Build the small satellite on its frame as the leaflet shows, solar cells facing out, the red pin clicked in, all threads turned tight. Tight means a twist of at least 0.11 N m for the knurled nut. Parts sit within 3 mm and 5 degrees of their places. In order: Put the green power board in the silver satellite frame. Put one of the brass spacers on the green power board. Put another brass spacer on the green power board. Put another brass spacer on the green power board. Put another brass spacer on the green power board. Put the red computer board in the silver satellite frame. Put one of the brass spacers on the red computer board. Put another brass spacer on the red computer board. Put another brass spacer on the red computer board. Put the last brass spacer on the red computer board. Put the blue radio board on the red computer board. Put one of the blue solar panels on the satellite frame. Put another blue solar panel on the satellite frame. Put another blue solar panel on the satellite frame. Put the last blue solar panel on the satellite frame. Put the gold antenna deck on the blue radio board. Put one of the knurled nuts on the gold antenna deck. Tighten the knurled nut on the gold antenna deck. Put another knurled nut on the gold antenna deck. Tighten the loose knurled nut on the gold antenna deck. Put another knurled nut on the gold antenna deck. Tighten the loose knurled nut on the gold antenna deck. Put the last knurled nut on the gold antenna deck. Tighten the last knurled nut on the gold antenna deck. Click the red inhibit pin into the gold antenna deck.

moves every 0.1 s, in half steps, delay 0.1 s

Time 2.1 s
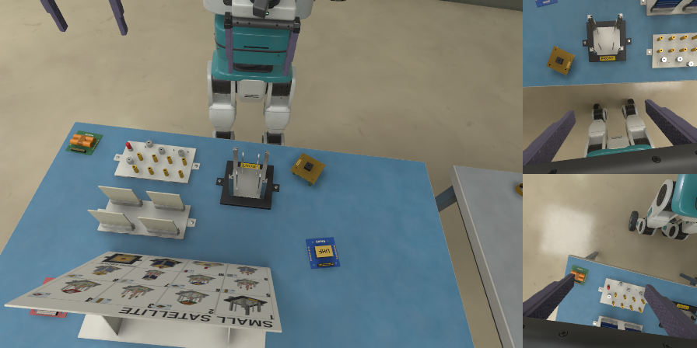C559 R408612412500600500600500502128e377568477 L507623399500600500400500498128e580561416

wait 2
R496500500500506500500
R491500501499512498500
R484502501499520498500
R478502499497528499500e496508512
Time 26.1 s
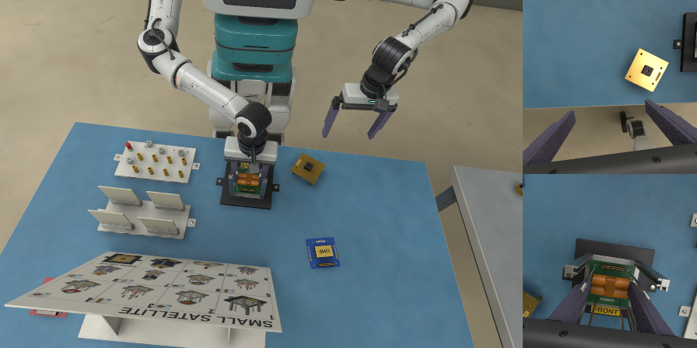C559 R505685354500600501400500509073e447615402 L576661381500600500400500498128e628588435

hold
hold
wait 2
R500494500
R500486500
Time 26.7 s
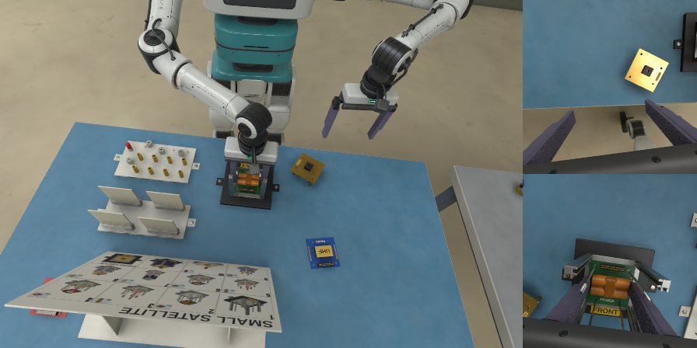C559 R505685354500600501400500508071e448615402 L576661381500600500400500498128e628588435

R500476500
R498464501
R496440500500498500500
R493416500500496500500
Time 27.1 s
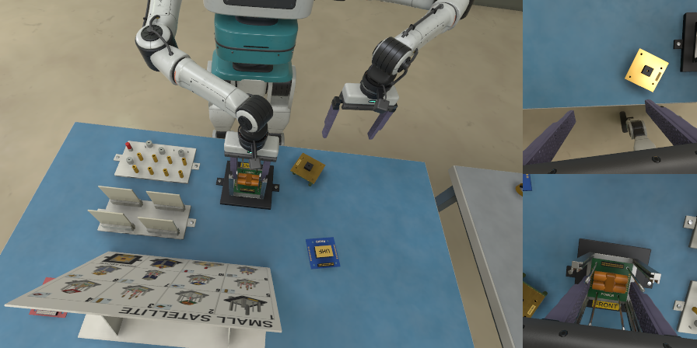C559 R504676354500600501400500508071e447611401 L576661381500600500400500498128e628588435

R482404502500494500500
R469408503500492500460
R447424505500488500460
R428444505500486500460
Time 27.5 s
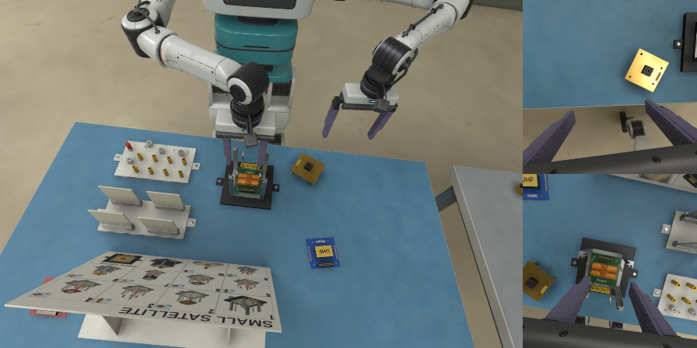C559 R497657354500600500400500501071e440602401 L576661381500600500400500498128e628588435

R413476508500484500500
R405506508501482502463
R405532508503484501500
R410546507503484501500
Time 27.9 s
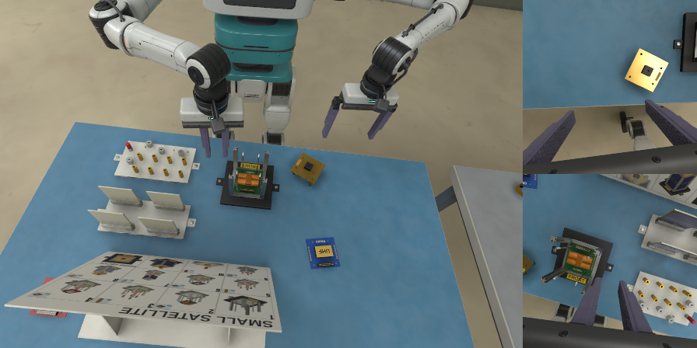C559 R478657356500600500401500489024e422603405 L576661381500600500400500498128e628588435

R415554508500486500500
R422560507500486500500
R428564505500486500500
R439562505500486500500
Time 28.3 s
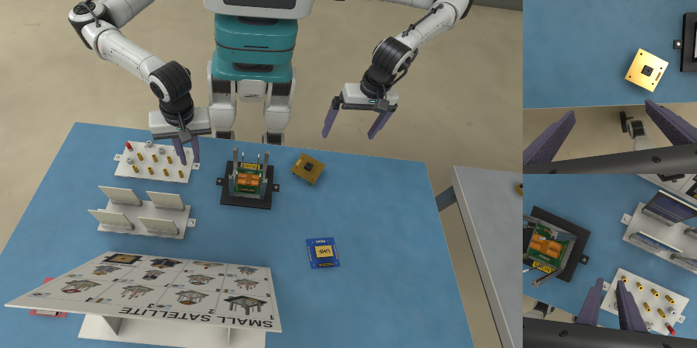C559 R460669357500600500402500478024e408609411 L576661381500600500400500498128e628588435

R460550504500490500500
R478534502501494502500
R491518501501496502500
hold
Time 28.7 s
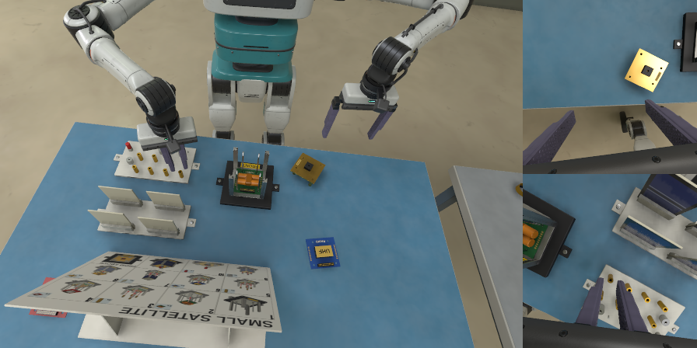C559 R454678358500600500404500472024e404612414 L576661381500600500400500498128e628588435

hold
hold
R500512500
R500524500
R500530500
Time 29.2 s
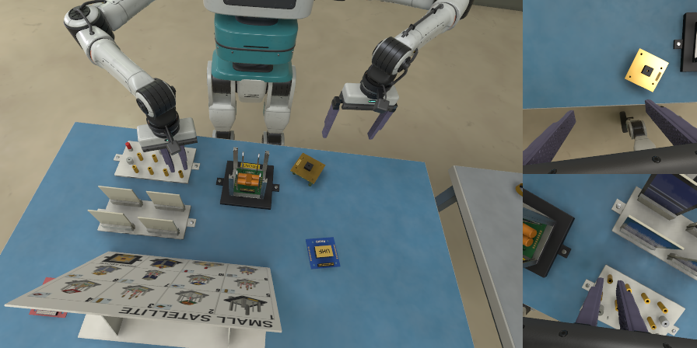C559 R454679358500600500404500472024e404613414 L576661381500600500400500498128e628588435

R500528500
R500522500
R499516498
hold
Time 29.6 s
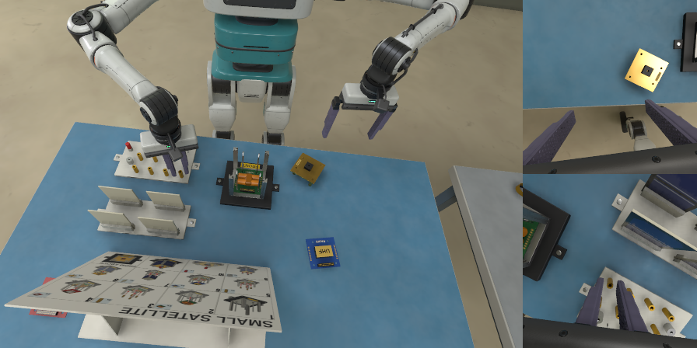C559 R454685358500600500404500472024e405615414 L576661381500600500400500498128e628588435

R500504500
R500500500499500498476
hold
hold
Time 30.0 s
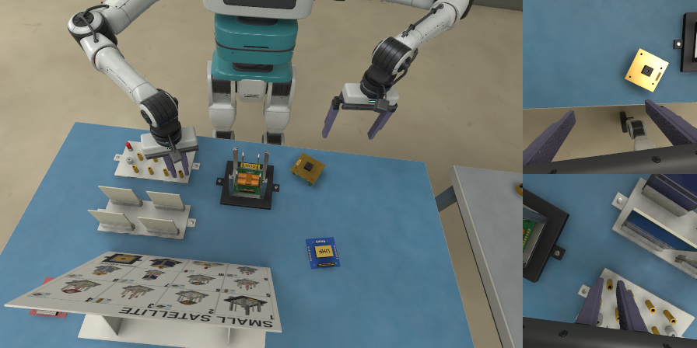C559 R454685358500600500404500472024e404616415 L576661381500600500400500498128e628588435

hold
hold
hold
hold
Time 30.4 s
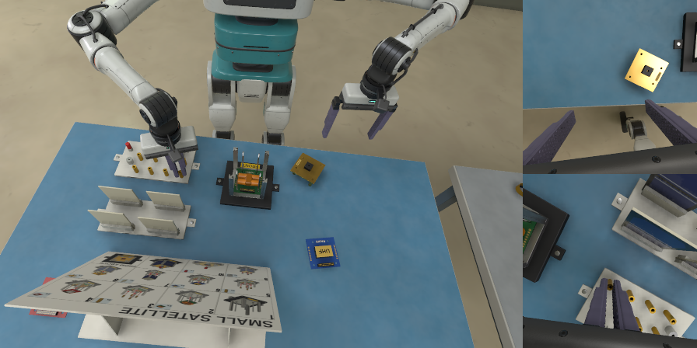C559 R454685358501600500404501472010e404616415 L576661381500600500400500498128e628588435

hold
R500486500
R503468501
R523448502500492500500
R544434506501484502500
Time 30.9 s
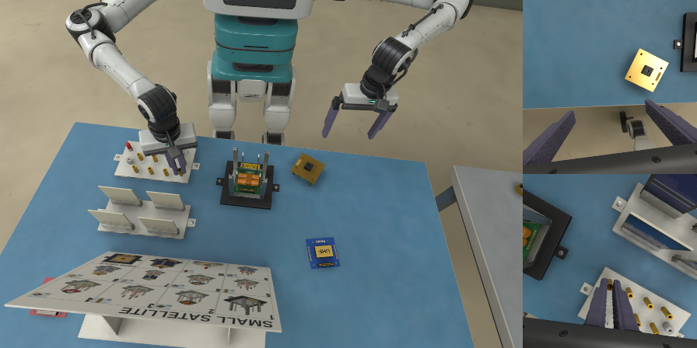C559 R456679358501600500405501470010e405613414 L576661381500600500400500498128e628588435

R564430504501482502500
R577432506500482500500
R582438507500482500500
R585442508500480500500
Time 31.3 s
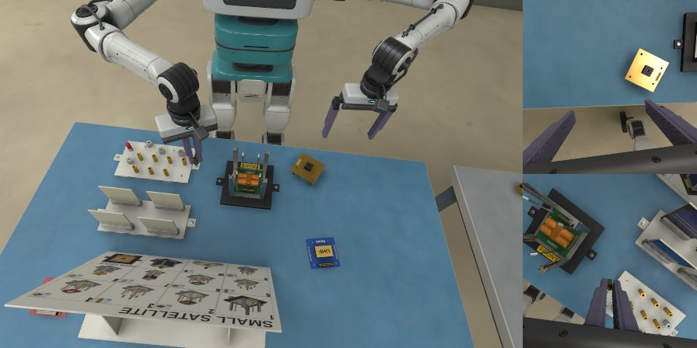C559 R471664359500600500410500457010e415607408 L576661381500600500400500498128e628588435

R587446507500480500500
R590450507500480500500
R590456507500480500500
R582466507499480498500
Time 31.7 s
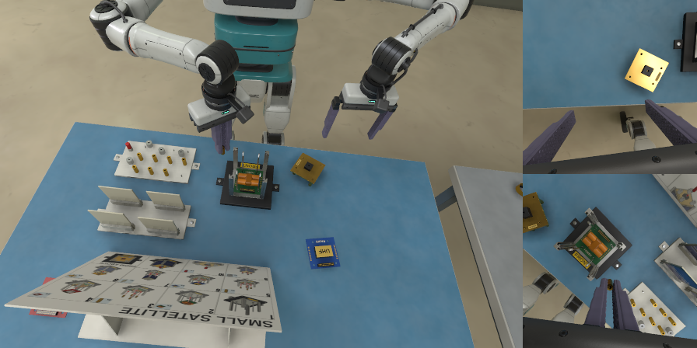C559 R491653361499600500417500444010e430601402 L576661381500600500400500498128e628588435

R560486505499482498500
R535504504500488500500
R514508500500494500500
hold
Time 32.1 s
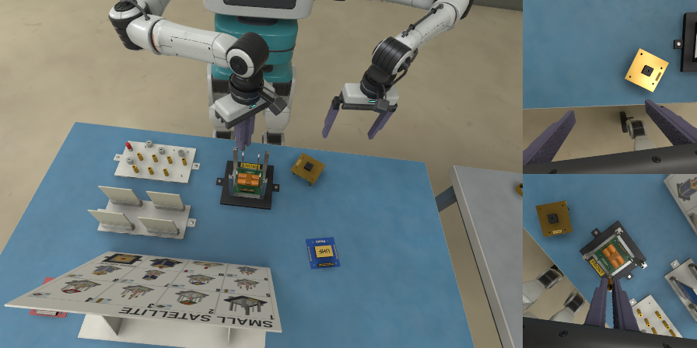C559 R500652362499600500423500436010e438599401 L576661381500600500400500498128e628588435

hold
hold
R500508500
R500518500
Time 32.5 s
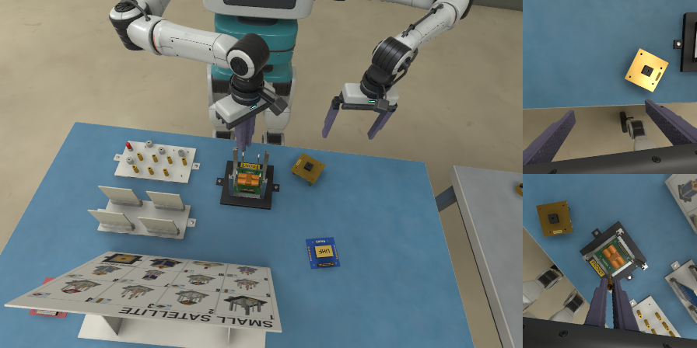C559 R500653362500600500423500436010e438600401 L576661381500600500400500498128e628588435

R498524501
R498526501
R500532500
R500542500
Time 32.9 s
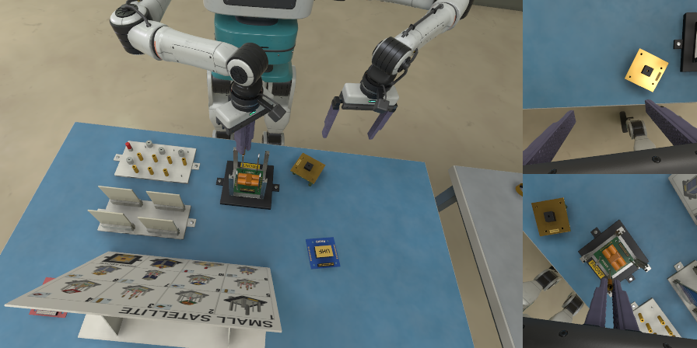C559 R500659362500600500423500436010e437603401 L576661381500600500400500498128e628588435

R500556500
R500562500
R500560500
R499554498
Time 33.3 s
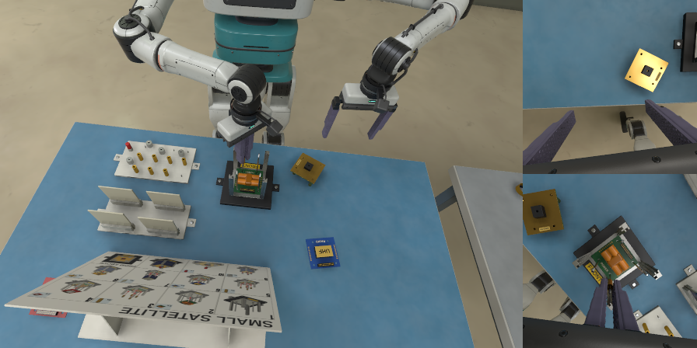C559 R500671362500600500423500436010e437609402 L576661381500600500400500498128e628588435

R500544500
R500536500
R500526500
R500518500
